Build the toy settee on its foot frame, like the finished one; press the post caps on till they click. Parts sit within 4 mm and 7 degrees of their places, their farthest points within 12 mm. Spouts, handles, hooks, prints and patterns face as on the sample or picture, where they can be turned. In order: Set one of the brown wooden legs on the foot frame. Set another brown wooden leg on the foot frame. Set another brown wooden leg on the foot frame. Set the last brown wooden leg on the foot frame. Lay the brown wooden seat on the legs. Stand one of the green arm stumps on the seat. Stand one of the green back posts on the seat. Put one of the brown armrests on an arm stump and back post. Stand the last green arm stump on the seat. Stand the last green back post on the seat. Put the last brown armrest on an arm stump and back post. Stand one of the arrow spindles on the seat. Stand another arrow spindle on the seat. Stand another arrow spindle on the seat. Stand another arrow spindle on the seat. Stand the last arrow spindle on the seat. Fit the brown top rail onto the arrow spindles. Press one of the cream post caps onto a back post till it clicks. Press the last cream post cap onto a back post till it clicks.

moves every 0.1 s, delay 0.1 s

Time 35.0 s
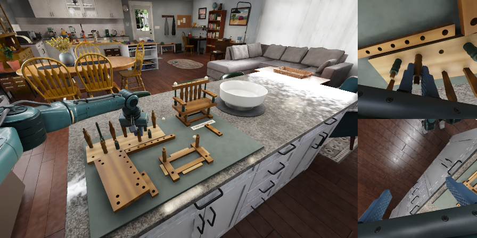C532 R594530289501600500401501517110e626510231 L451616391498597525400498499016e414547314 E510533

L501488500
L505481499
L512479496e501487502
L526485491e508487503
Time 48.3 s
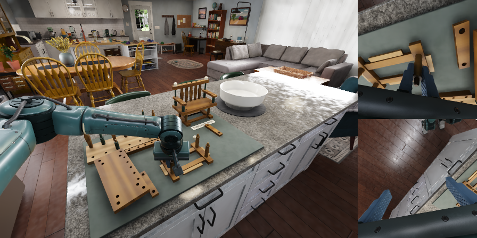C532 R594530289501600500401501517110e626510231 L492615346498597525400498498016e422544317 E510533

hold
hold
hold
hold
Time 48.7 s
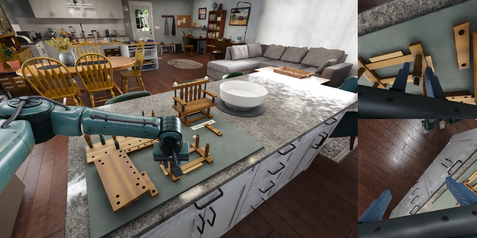C532 R594530289501600500401501517110e626510231 L492615345498596526400499498031e421544317 E510533

L499495500
L499489500
L499479500501501500500
L498473500501501501500e496482498
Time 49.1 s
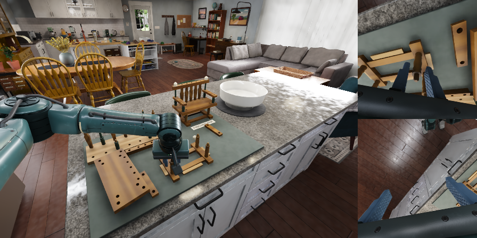C532 R594530289501600500401501517110e626510231 L492613345499596526400499498031e421543317 E510533

L491473500503504503500e494483497
L484479500504507506500e489484495
L476485500506511509500e487488494
L472490500508513511500e483489492
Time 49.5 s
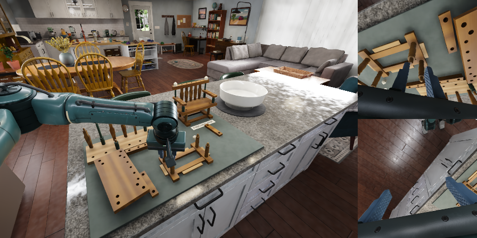C532 R594530289501600500401501517110e626510231 L487602345495595531400493506031e418536315 E510533

L470491501508513512500
L470491501508513512503
L469490501509514512500
L470491500509514511500
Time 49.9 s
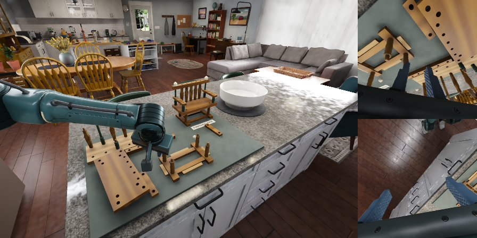C532 R594530289501600500401501517110e626510231 L475598346488589544406475523034e410532312 E510533

L470492500508514511500
L470493501508514512500
L471495501508514512500e478497484
L472497500509514512500e476497482
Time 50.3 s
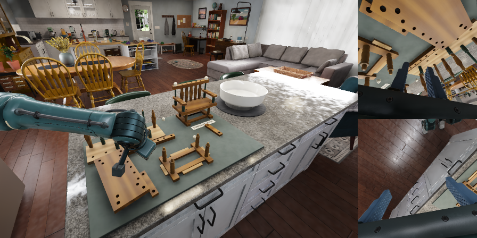C532 R594530289501600500401501517110e626510231 L462594346484581557418457538034e400530305 E510533

L472498500509513511500
L471499500508513511500
L471498501508514511500
L471499500509514512500
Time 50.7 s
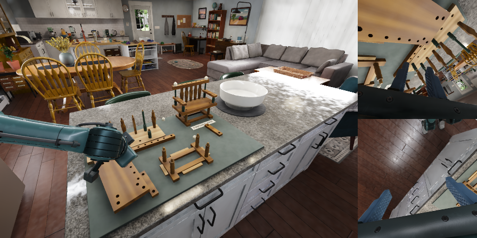C532 R594530289501600500401501517110e626510231 L452593346484572568432442546034e390531297 E510533

L472500500509514512500
L473502500509514511500e471523461
L472507501509513511500e471527457
L471513500509513512500e476523456
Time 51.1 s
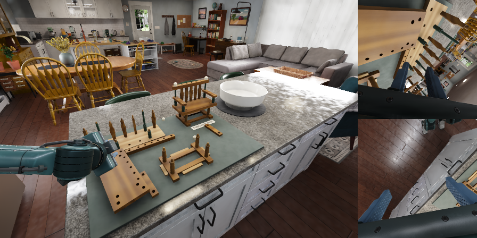C532 R594530289501600500401501517110e626510231 L439594346490559580456425550034e377538283 E510533

L472515500509514512500
L473517500509514511500
L472518499509514511500
L473518499508514511500e491503466
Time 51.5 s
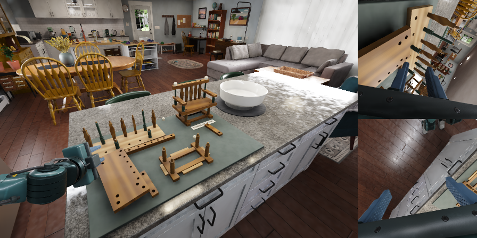C532 R594530289501600500401501517110e626510231 L428600346498548588479414546034e369545264 E510533

L474517499508513511500e494499473
L476517499508512510500e496497481
L482514499506510508500e498498488
L489508500504506505500
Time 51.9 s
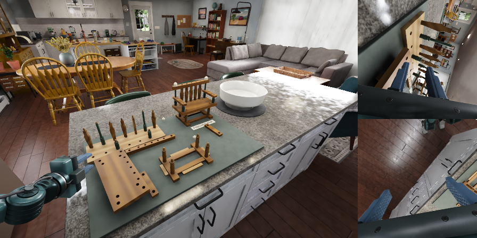C532 R594530289501600500401501517110e626510231 L417608345508538592500408538034e367546252 E510533

L495503500502503503500
hold
hold
hold
L500504501
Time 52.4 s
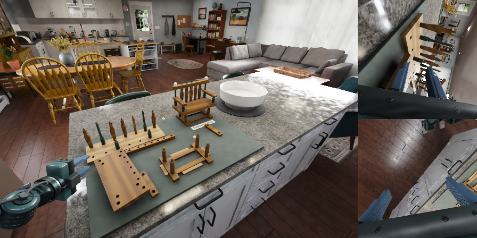C532 R594530289501600500401501517110e626510231 L415609345511536592505407536034e366546250 E510533

L500510502
L500516503499500499500
L501519505
L502518509
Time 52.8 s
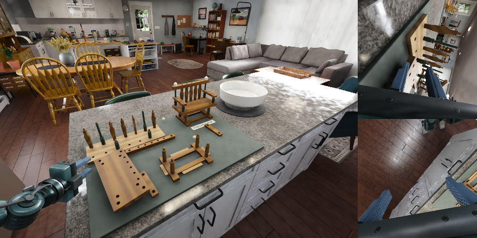C532 R594530289501600500401501517110e626510231 L415614346511537592504407537034e367546254 E510533

L502514514
L502510518
L502508519500499500466
L502506515
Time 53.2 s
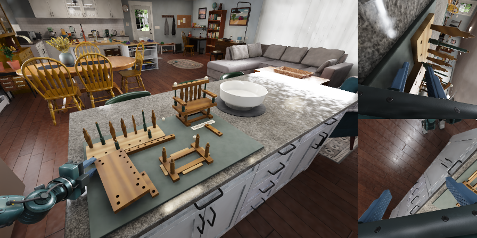C532 R594530289501600500401501517110e626510231 L416619351512537592504407537034e369548263 E510533

L502504510
L501499505503500500500
L500495502506500499500
L499490499510500499500
